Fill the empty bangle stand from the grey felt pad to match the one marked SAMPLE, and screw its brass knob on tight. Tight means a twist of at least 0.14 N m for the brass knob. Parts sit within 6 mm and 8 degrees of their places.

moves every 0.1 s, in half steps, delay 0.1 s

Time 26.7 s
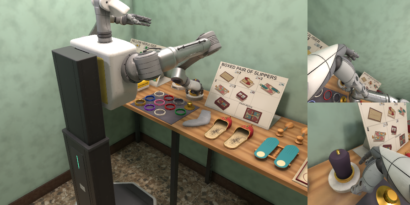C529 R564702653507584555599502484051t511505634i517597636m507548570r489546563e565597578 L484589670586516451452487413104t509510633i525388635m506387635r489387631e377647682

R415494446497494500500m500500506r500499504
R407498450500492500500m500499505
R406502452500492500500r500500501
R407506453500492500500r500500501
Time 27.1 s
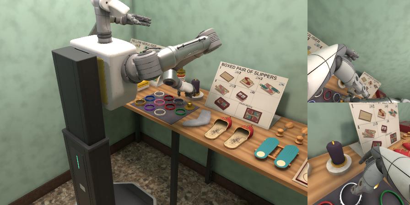C529 R547699639504584554599503489053t511504634i517598636m507547579r489543570e564595579 L484589670586516451452487413104t509510633i525388635m506387635r489387631e377647682

R414516455500494500500
R423524460499494501500
R434530466499494501500e468536533
R450528474500494500500e473534526
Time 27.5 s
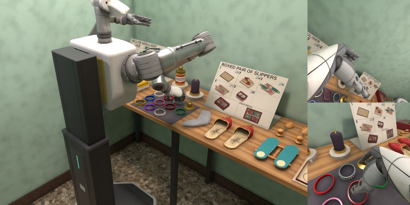C529 R530702630501584554600503494052t511504634i517598636m507547580r489543571e559601585 L484589670586516451452487413104t509510633i525388635m506387635r489387631e377647682

R471518484
R489508491
hold
hold
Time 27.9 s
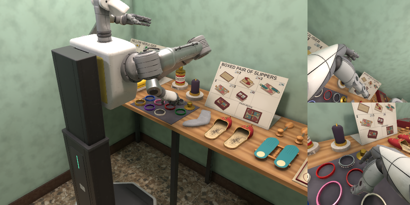C529 R522706627500584554600503496052t511504634i517598636m507547580r489543571e555606589 L484589670586516451452487413104t509510633i525388635m506387635r489387631e377647681

hold
hold
R500514500
R500530503
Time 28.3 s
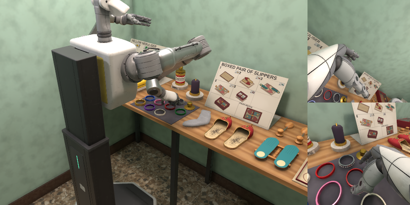C529 R523706627500584554600503496052t511504634i517598636m507547580r489543571e555606589 L484589670586516451452487413104t509510633i525388635m506387635r489387631e377647681

R499530501
R500520500
hold
R499502496
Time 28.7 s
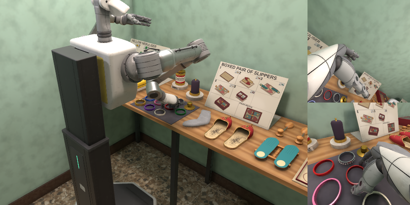C529 R523712628500584554600503496052t511504634i517598636m507547580r489543571e554611589 L484589670586516451453487413104t509510633i525388635m506387635r489387631e377647681

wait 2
Rt500502500
Rt501506500i500496500
hold
Rt501506501i500496500
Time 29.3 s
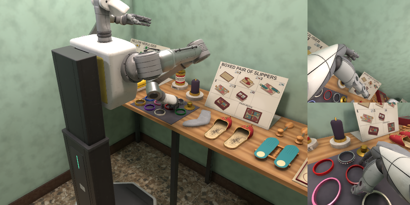C529 R522712628500584554600503496052t511504634i517598636m507547580r489543571e554611589 L484589670586516451452487413104t509510633i525388635m506387635r489387631e377647681

Rt501505501i500496500
Rt501504500i500496500
Rt500502500i499496500
Rt500499500i500498500
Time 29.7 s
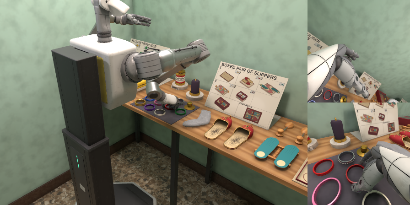C529 R522712628500584554600503496043t512511634i517593636m507547580r489543571e554611589 L484589670586516451452487413104t509510633i525388635m506387635r489387631e377647681

Rt500504500i500494500m500500498r500500498
Rt500509500i501490500m500500496r500500497
R501496499t500511499r500500497
R506474503500502500500t500512499i500490499m500500497r500500497
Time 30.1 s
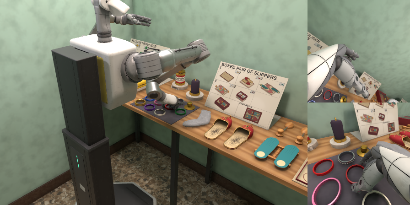C529 R522712628500584554600503496042t512511634i516591636m507547578r489543570e554611589 L484589670586516451452487413104t509510633i525388635m506387635r489387631e377647681

R511448509t500511499m500500497r500500497
R525428520500504500500t500511499i501489499m500500497r500500497
R541422530500504500500t500511499m500500497r500500497
R556422543500506500500t500511499m500500497r500501497
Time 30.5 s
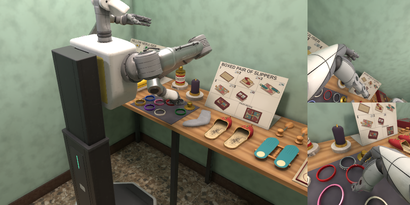C529 R525703630501584554600503495041t512511634i516590635m507547574r489543566e556603588 L484589670586516451452487413104t509510633i525388635m506387635r489387631e377647681

R566430553500506500500t500511500m500500497r500501497
R574432559500506500500t500511500m500500497r500501497
R574434559500504500500t500511500m500501497r500501498
R575438561500504500500t500511499i500490500
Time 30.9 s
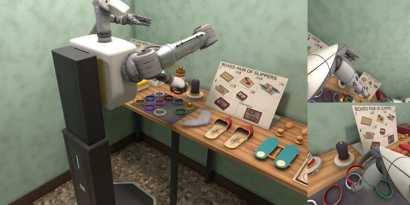C529 R538689641503584553600503490041t512511634i517590635m507547570r489544562e561589582 L484589670586516451453487413104t509510633i525388635m506387635r489387631e377647681

R578446561501506499500t500511499r500502499
R582460565501506499500t500511499m500501499e503482489
R582474565503504500500t500510499
R575488558501504501500t500510499
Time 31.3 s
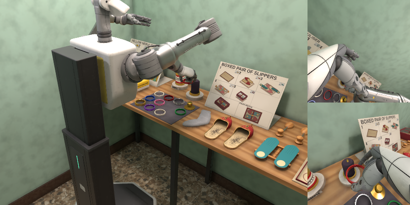C529 R554678655505585553599502487041t512512634i516591636m507548568r489546560e563582577 L484589670586516451453487413104t509510633i525388635m506387635r489387631e377647681

R563496548500504500500t500510499
R538500528501502499500t500510499
Rt499510499
Rt499510499
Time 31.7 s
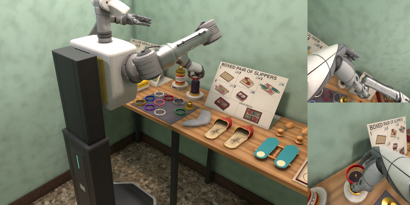C529 R567677665506585553599503484042t512512634i516591636m507549568r489547560e563584578 L484589670586516451453487413104t509510633i525388635m506387635r489387631e377647682

Rt499510499
R500500497t499511499
R497514497t499511499
R496532496t499510499
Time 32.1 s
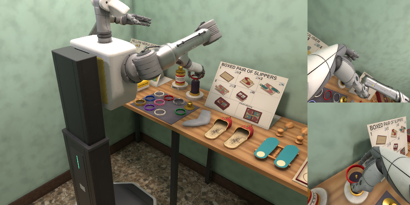C529 R567677666507584553599502484042t512512634i516591636m507549568r489547560e563585578 L484589670586516451453487413104t509510633i525388635m506387635r489387631e377647682

R496550496t499510499
R500560497t499510499
R500572497t499511499
R500580494t499511500
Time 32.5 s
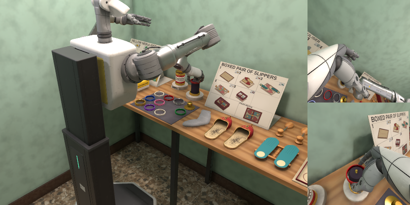C529 R566686666506584553599502484042t512512634i516591636m507549568r489547560e563591580 L484589670586516451453487413104t509510633i525388635m506387635r489387631e377647682

R500572494t499510500
R500554497t499510499
R500528497t499511499
R499510496t499511499
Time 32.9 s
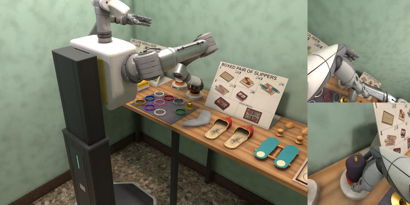C529 R566701665506584553599502484042t512511634i516591636m507549567r489547560e562602583 L484589670586516451453487413104t509510633i525388635m506387635r489387631e377647682

R500498497t499511499
Rt499510499i501489499
Rt498510499
Rt498510499
